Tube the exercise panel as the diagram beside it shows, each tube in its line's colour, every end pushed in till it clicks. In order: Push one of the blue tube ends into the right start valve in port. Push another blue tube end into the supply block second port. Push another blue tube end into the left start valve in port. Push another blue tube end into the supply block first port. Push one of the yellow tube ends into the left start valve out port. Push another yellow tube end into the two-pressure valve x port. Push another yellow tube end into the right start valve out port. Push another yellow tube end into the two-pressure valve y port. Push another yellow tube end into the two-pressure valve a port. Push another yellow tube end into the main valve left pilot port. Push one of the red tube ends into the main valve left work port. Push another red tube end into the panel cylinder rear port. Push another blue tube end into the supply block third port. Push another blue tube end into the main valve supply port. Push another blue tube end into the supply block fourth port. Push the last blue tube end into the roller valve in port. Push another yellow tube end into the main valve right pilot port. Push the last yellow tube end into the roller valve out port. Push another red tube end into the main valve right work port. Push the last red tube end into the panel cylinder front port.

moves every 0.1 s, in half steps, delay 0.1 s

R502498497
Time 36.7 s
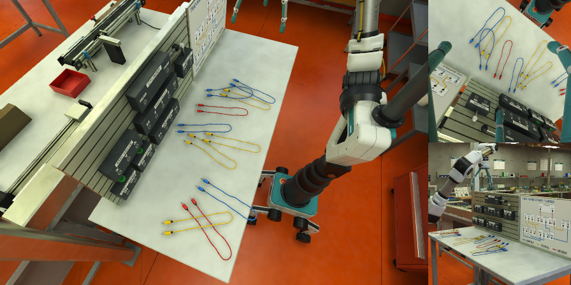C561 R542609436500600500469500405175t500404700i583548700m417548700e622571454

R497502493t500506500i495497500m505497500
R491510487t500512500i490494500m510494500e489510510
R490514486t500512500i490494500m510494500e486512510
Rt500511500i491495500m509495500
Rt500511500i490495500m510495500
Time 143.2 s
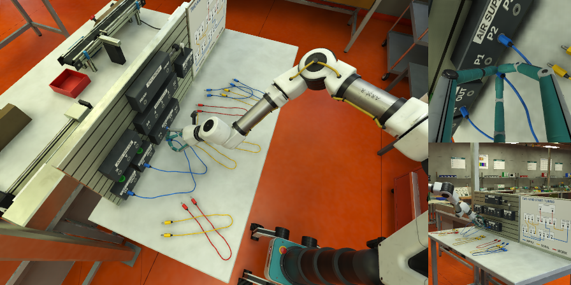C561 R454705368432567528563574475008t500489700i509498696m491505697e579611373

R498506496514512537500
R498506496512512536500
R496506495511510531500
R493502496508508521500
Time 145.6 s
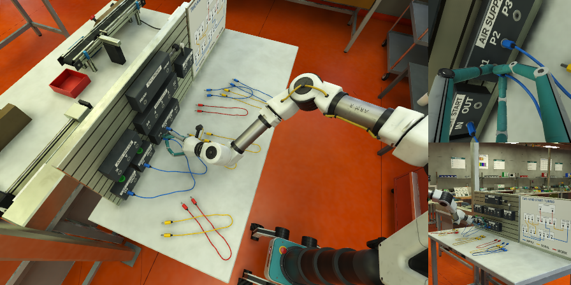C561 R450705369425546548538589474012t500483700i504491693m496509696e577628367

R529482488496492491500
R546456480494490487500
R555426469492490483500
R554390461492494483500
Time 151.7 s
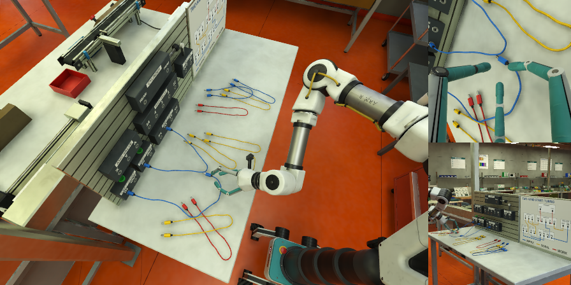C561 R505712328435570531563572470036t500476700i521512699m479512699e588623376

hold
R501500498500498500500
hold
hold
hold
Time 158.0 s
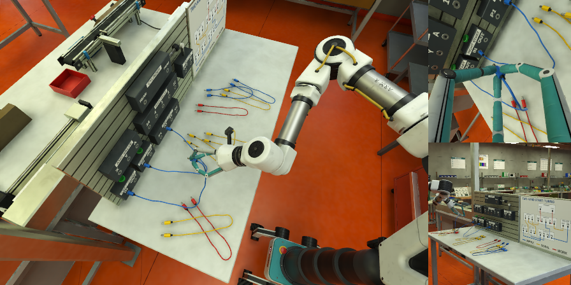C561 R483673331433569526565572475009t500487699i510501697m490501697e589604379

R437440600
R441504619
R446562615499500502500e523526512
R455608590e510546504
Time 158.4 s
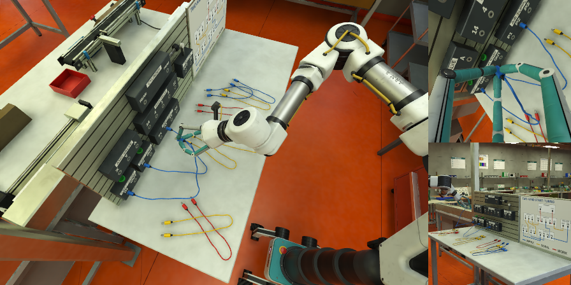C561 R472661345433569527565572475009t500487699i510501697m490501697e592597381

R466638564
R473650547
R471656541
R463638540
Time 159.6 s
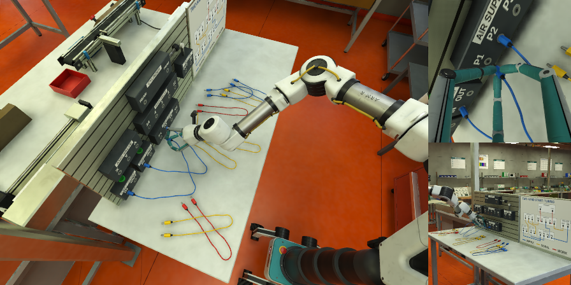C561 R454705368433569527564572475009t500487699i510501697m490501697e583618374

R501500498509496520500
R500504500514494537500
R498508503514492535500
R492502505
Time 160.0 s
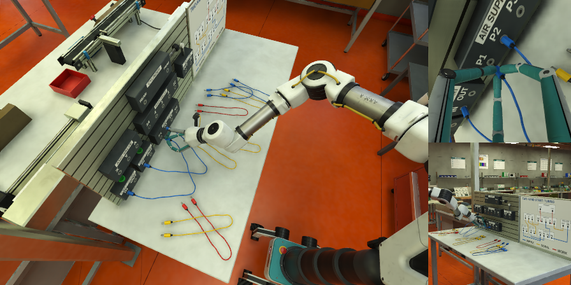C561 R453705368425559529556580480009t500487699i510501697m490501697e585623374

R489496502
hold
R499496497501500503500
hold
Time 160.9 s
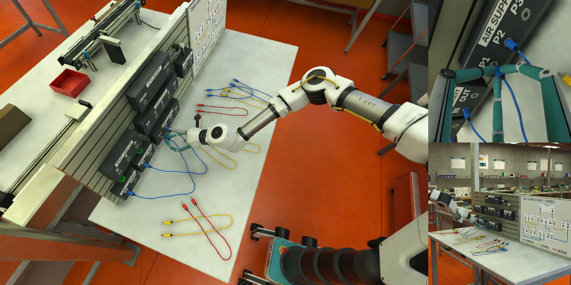C561 R451704369421554528551584483009t500487699i510501697m490501697e588628374

R487494501
hold
R489494502
hold
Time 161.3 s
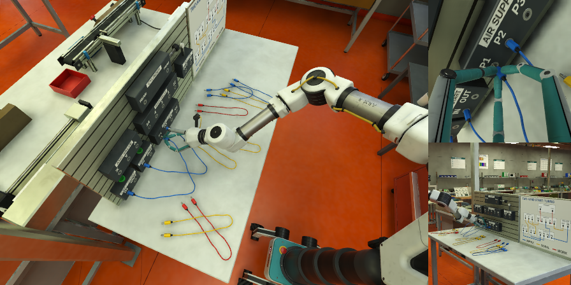C561 R450705369421554528551584483008t500489698i509504697m490502697e587628373

hold
hold
R496494502
R499492502
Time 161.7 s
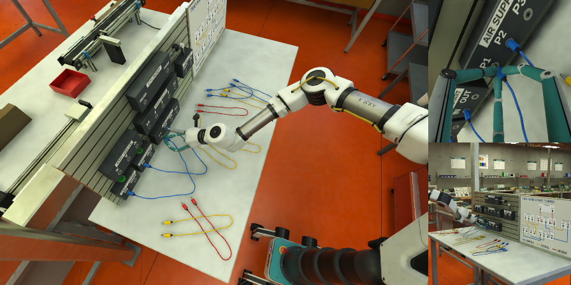C561 R450705369421554528551584483008t500490698i509505697m490502697e587628373

R501490503
R499490502t500496501
R493490503t500494502
R487492506t500492503
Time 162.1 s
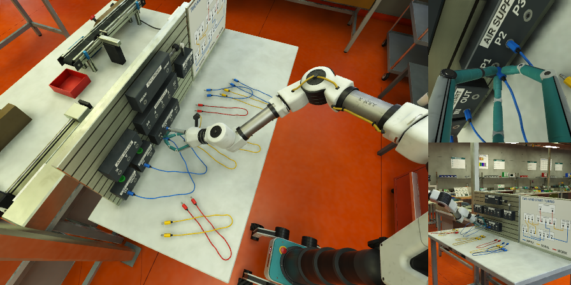C561 R450704370421554528551584483009t500489699i509505697m490501697e587628373

R481494507t500499501i481494493
R479494508t500503499m519497493
Ri482492492m518502495
hold
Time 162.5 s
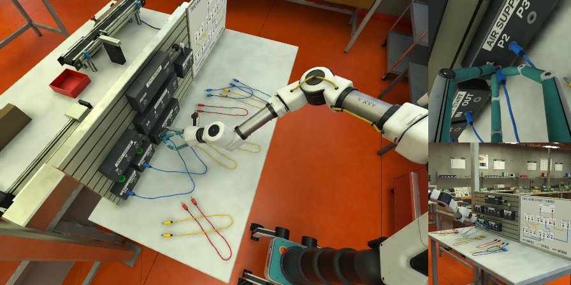C561 R448704370421554528551584483011t500485700i506508697m492494695e586628373

R496496502t500501500i489486493m512508498
Rm511508499
Rm511509499
Rt500501500i490485494m510509499
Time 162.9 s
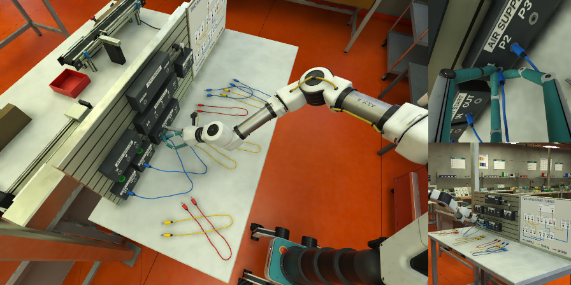C561 R448703371421554528551584483010t500487699i504510696m495493693e585628372

R497498501502500504500
R497502501504500512500i491485494m509510500e508522498
R498506499505498522500
R500510500508496531500t500499500
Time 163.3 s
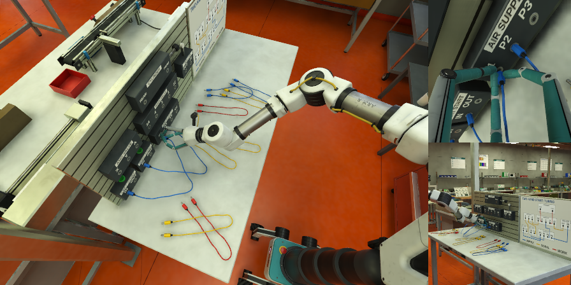C561 R448703371420552528549585483009t500487700i504510696m494493694e586629372

R500512500511496535500
R500514500511496538500
R500514500511496535500t500501500i490486494
R500514500510496533500m510509499
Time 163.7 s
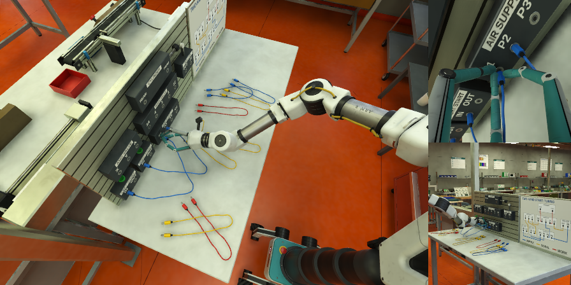C561 R447704371411535529533594489010t500486700i505510696m494493694e590640370

R498510499507496526500
hold
hold
hold
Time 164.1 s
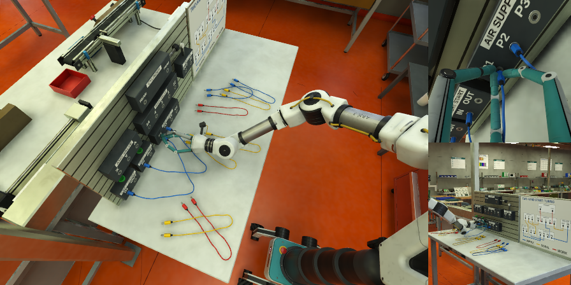C561 R447706371406520529519598494010t500486700i505509696m495492694e592648366

hold
Rt500500499i508498504m490512506
Ri509498504m488515507
Ri510497504m487517507
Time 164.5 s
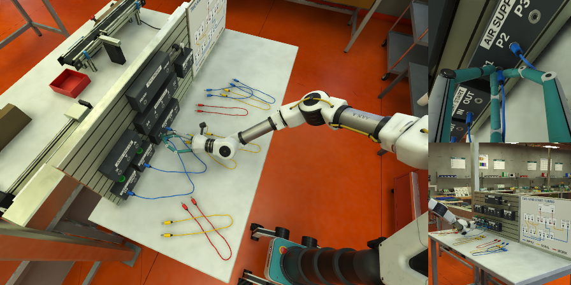C561 R447706371406519529518598494011t500486700i506509697m494493694e592648366

R501498498m494515504
Rm502504500
R505496496502502501500m505498499
R507498493502504504500m505495498
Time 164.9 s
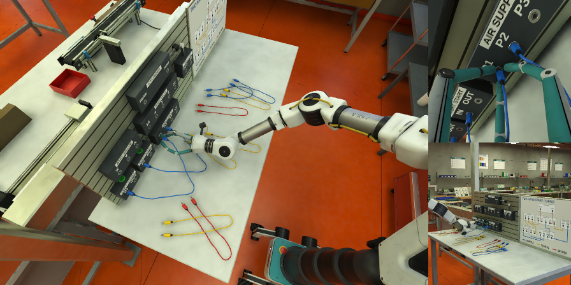C561 R447706371406519529518598494022t500486699i515506701m482512702e592648366

R508500491501506506500i499500500
R509500489501506506500
Ri499501500
Ri499501500
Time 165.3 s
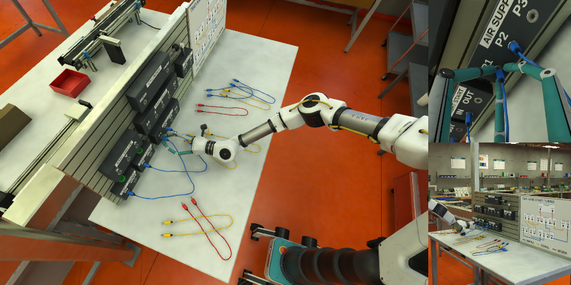C561 R448706370407517531516599494017t500486699i515506700m487508700e592650365

Ri499502500
hold
Ri499501499
hold
R506498494501502503500
R510498492502508504500
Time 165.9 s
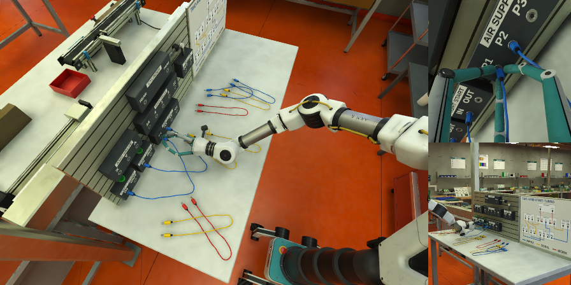C561 R448706370407516532515599495016t500486699i512507699m487508700e592650365

R512500489502510504500
hold
hold
hold
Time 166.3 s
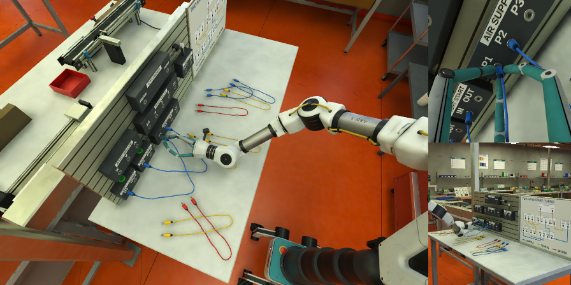C561 R450706369408514536513599495016t500486699i512507699m487507700e592652364

R503498499500502500500
hold
hold
Rt500502500i498499500m503498500
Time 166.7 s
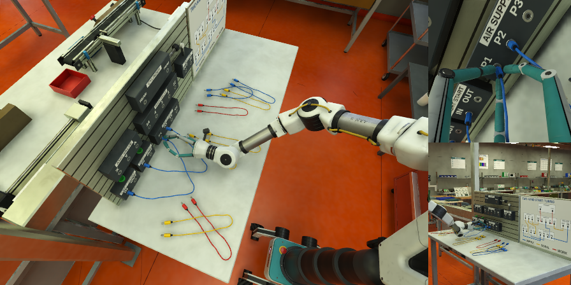C561 R450706369408514537513599495017t500486699i512507699m487507700e592652363

R501494498t500504500i496497500m505497500
hold
Rt500504499i494496498m507496498
R500494500t500513495i483490493m518490492
R496494500t500519493i476486489m525486488
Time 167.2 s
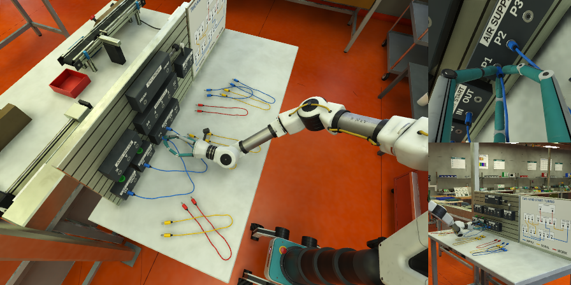C561 R450706369408514537513599495011t500488699i510506700m490506700e592652363

R492494502t500516494i479488491m521487490
R483494504t500512496i484491493m516490493
R477494507i483491492m517489492
R473492509t500513495i481490491m518487491
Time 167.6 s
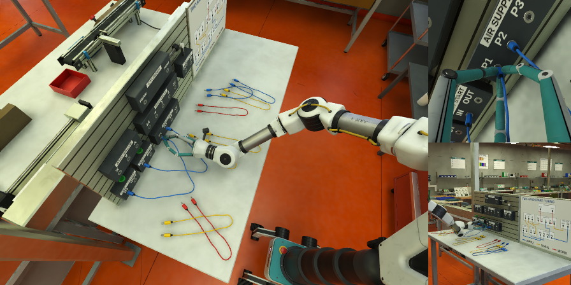C561 R449706370408514537513599495007t500491698i509505699m492507699e591652363

R470494510t500515495i479489491m520486491
R469494511t500517494i475487489m522484489
Rt500519492i472485487m525482487
hold
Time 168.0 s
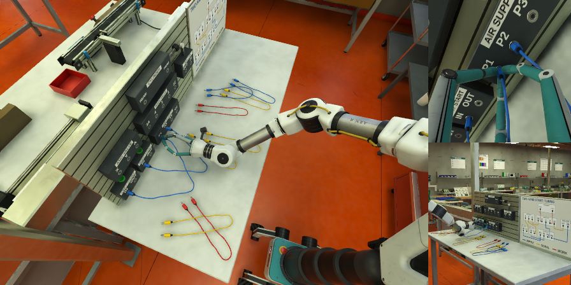C561 R447706370408514537513599495007t500492698i510504698m494507698e589652362

R492496505t500520492i471485486m526481486
R502496501t500521492i469483485m528480485
R507498500t500522491i468483484m529479484
R509498496
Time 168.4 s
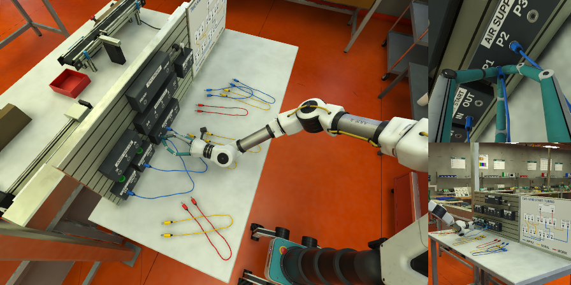C561 R447706370408514537513599495006t500492697i510504698m494507698e590652362

R509498496t500523491
hold
hold
hold
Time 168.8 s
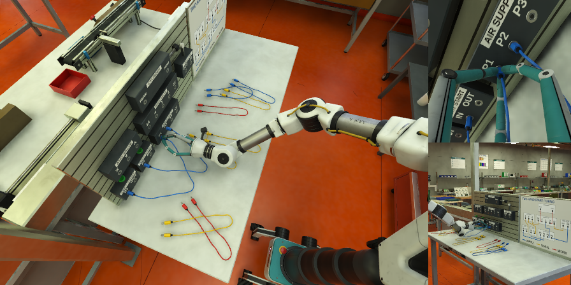C561 R447706370408514537513599495006t500492697i510504699m494507698e590652362

R502496497
hold
hold
R504496498
R502496497
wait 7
Rt500522491i469484484m528480484
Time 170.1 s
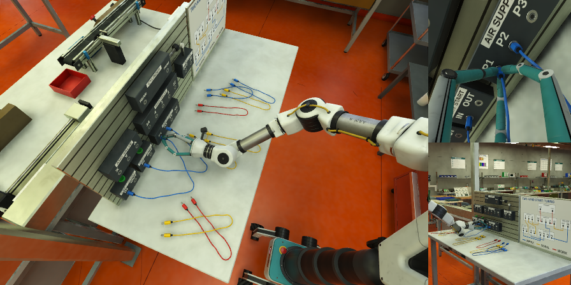C561 R447706370408514537513599495006t500492697i510504699m494507698e590653362

Rt500515494i477488489m520485489
Rt500499499i495499497m502496497
Rt500486502i509507501m488504501
Rt500484502i512509501m485505501
Rt500486502i513509502m485506502
Rt500496501m494503501
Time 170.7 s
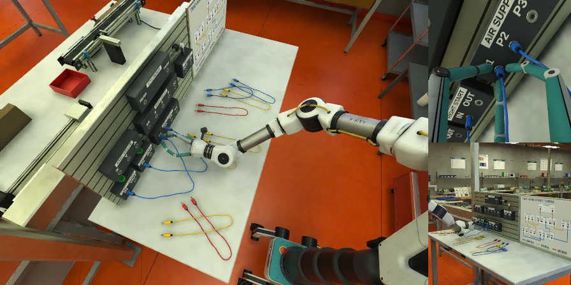C561 R447706370408514537513599495032t500477699i519511699m481511699e590653362

Rm499501500
Ri502501500
R513492494i501501500m501500500
R528484489i500500499
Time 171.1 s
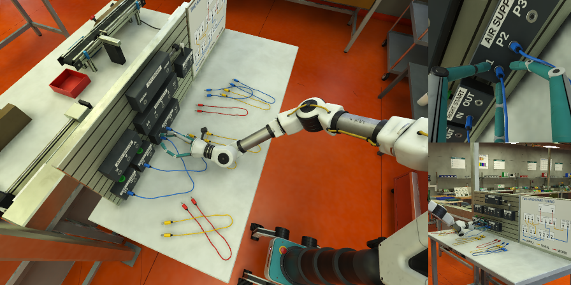C561 R447706370408514537513599495039t500475700i524514700m478513699e590653362

R548474481
R564464470500498500500i499500500
R579464443500494496500i499499501
R587466415499490490500
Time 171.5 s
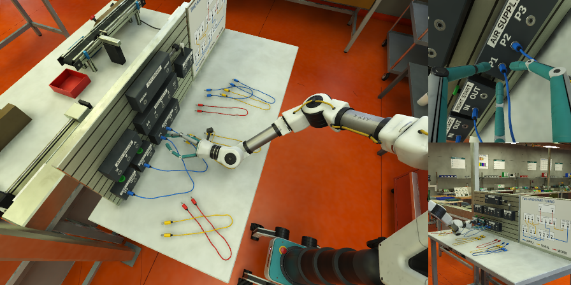C561 R455702367408515537513599494038t500475700i523514699m478513700e596651366

R577474386498484480500i498499500e542474534
R559480367497480475500e518474523
R532484357498476470500e490474512
R513490352497474467500
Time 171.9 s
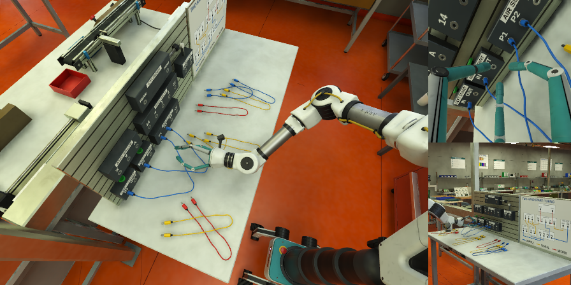C561 R467699347407526528525597495037t500475700i521513700m478513700e604647372

R501490349496472465500
R497490349496472462500
R497490349496472462500
R497492349496472462500
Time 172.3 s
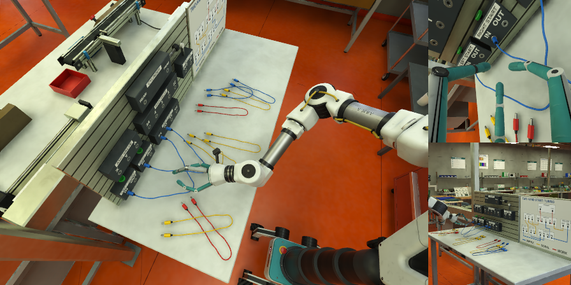C561 R467699321411545513545589498037t500475700i521513700m478513700e597644371

R497504351496472465500e417464471
R499522357496472465500
R501542382497478472500
R504556408498482477500
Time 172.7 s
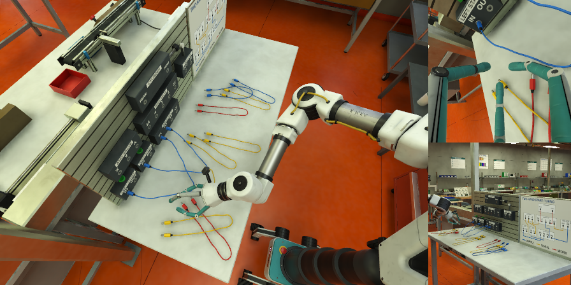C561 R467702296422562498562578505037t500475700i521513700m478513700e583639366

R505556439498488485500
R504546460499492490500
R505528477
R503514488
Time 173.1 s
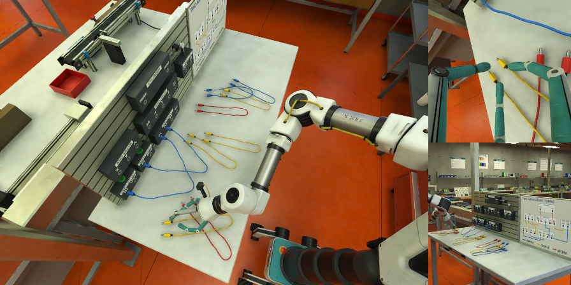C561 R468711285428569492568573508037t500475700i521513700m478513700e575640360

hold
hold
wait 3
Re509510501
Re522536495
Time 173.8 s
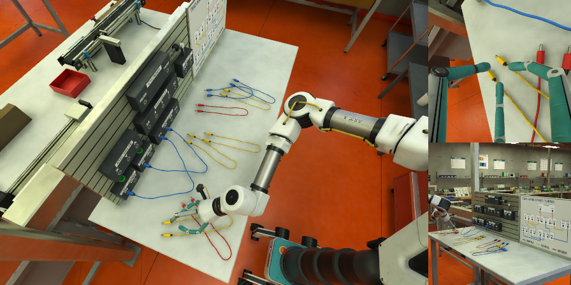C561 R468713284428569491569572509037t500475700i521513700m478513700e575641359

R502498497e536560488
Re545574481
Re547578475
Re548580469
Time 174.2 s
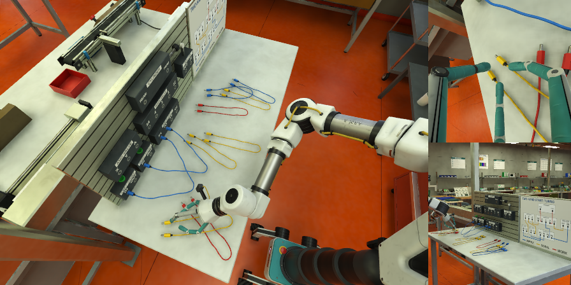C561 R468712284428569491569572509037t500475700i521513700m478513700e579649357

Re547578463
Re548576457
Re546576451
Re546572446
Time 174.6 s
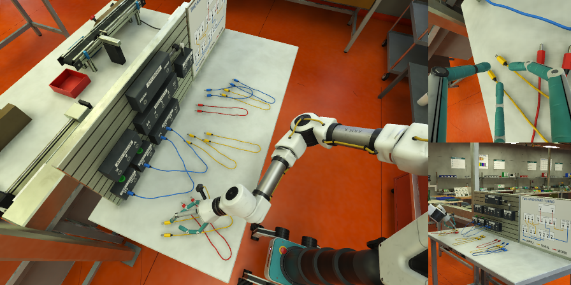C561 R468712284428569491569572509037t500475700i521513700m478513700e587662351

Re535554456
hold
hold
hold
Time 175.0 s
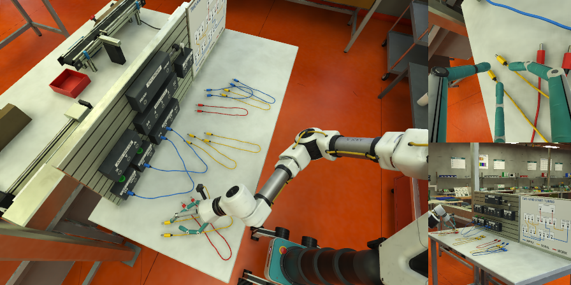C561 R468712284428569491569572509037t500475700i521513700m478513700e593672343

R501498498
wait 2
R489506498t500506500i495497500m505497500
R475516498
R458528499498498499500t500505500i496497500m505497500
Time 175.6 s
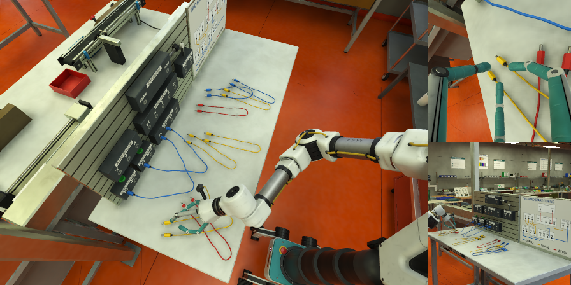C561 R468713284428569491568572509034t500477700i520512700m480512700e593672343

R452534498t500507498i492495498m507495498
R456534498t500501500i499499500m501499500
R469534497500498500500t500499500
R482528495
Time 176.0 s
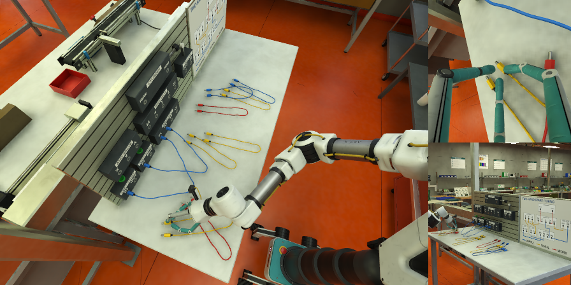C561 R460718285429569490569572509017t500485699i512507699m487507699e588672340

R492520497
R497510498
Ri501501500
Ri501502500
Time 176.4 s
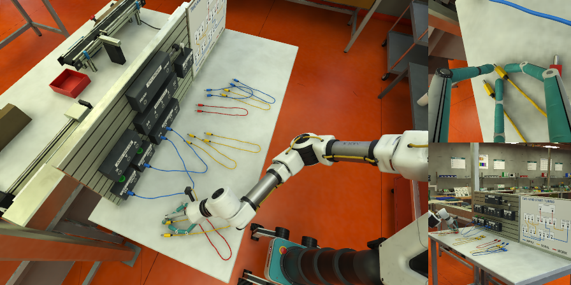C561 R457722284429569490569572509022t500482700i515507699m485508699e587672338

Rm499502500
Ri501503501m499503501
hold
Rt500505500i480490492m520490492
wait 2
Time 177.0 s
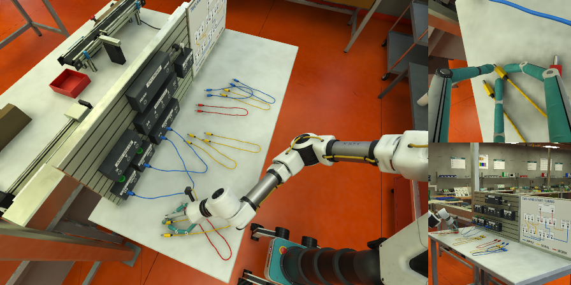C561 R457722284429569490569572509016t500483700i512506698m488506698e587672338

Ri488500497m512501497
Ri488501497m512502497
hold
Rm511500496
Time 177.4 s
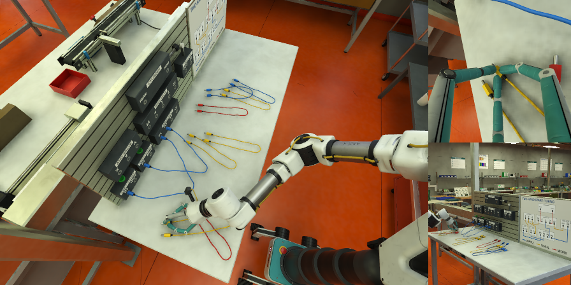C561 R457723284429569490569572509008t500487700i509501697m491501697e587672338

hold
hold
hold
hold
hold
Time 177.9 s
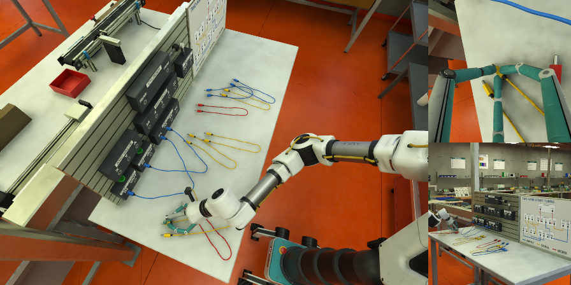C561 R457723284429569490569572509008t500487700i509502697m491502696e587672338

R501500498
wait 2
Ri480492491m520492491
hold
Rm520493491
Ri481496492m520497492
